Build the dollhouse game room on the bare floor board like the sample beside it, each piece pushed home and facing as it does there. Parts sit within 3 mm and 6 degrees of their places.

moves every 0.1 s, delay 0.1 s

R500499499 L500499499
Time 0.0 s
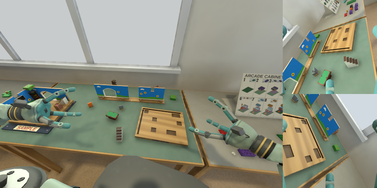C539 R569582321447521582579477556142t500418647i571541647m429541647e644571218 L431575325596517523524497403142t500582647i571459647m429459647e363530251

B502505498
B506517493
B511533487
B516546482
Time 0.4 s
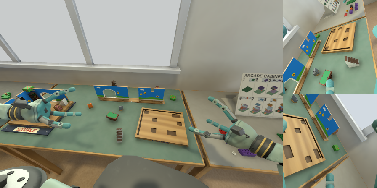C538 R568582321447520582579477556142t500418647i571541647m429541647e644571219 L431574325596517523524497403142t500582647i571459647m429459647e362530251

B519552480
B518551480
B514541484
B509525490
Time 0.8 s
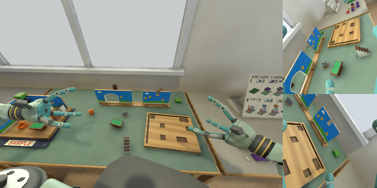C539 R569582320448522582579477557142t500418647i571541647m429541647e648571217 L432575325596516523524496403142t500582647i571459647m429459647e366530248

hold
hold
hold
hold
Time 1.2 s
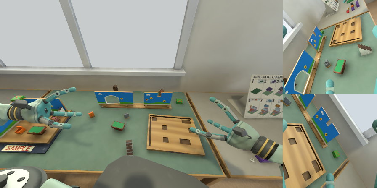C539 R570582320448521583579477556142t500418647i571541647m429541647e644570217 L432574324596517523524497403142t500582647i571459647m429459647e363529250

hold
hold
hold
hold
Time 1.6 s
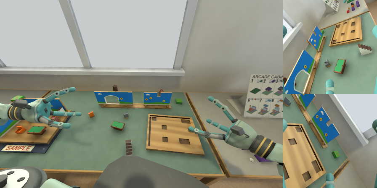C539 R569582321447521582579477557142t500418647i571541647m429541647e645571218 L431575325596517523524497403142t500582647i571459647m429459647e363530251

hold
hold
hold
hold
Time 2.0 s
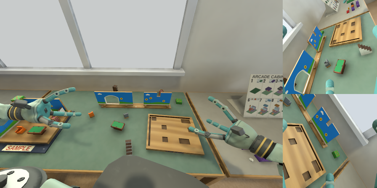C539 R569582321447521582579477556142t500418647i571541647m429541647e644571218 L431575325596517523524497403142t500582647i571459647m429459647e363530251

R500491501497498495500t500503500i497499500m503498500
R500483502494495490500t500512500i490494500m510494500e505474513
R494477501490491484500i490494500m510494500e504465526
R484477499487486479500t500510499i491495499m509495499
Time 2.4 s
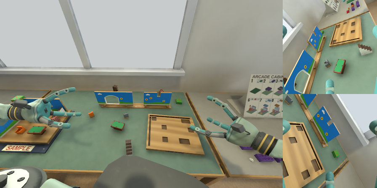C539 R569580321447527580577474559132t500426647i564537647m436537647e645568219 L431575325596517523524497403142t500582647i571459647m429459647e363530251

R470481493485481475500t500507499i491495499m509495499
R458486486484476472500t500506500i490494500m510495500
R449491480485473471500t500505500i490494500m511494500
R443494478487470472500t500506500i489494500m511494500
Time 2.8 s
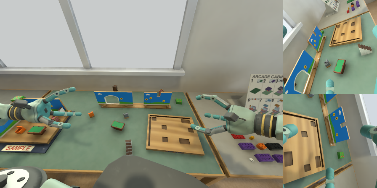C539 R560575319443552564556467576108t500435646i553530647m447531647e645557232 L431575325596517523524497403142t500582647i571459647m429459647e363530251

R439496479489468473500t500507500i490494500m510494500
R437497481492465475500t500508500i490494500m510494500
R434497483495463477500t500509500i490494500m510494500
R431497484498462479500t500509500i490494500m510494500
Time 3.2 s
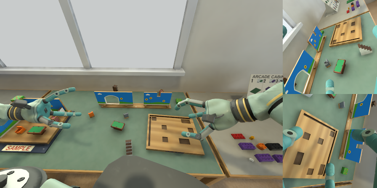C539 R541575313444574537517466593084t500444646i541523647m460524647e638545256 L431575325596517523524497403142t500582647i571459647m429459647e363530251

R428498485501461481500t500509500i490494500m510494500
R426498486505461483500t500511500i496497500m504497500
R426499488509461485500t500512500i496497500m504497500
R426499490513461486500t500512500m502499500
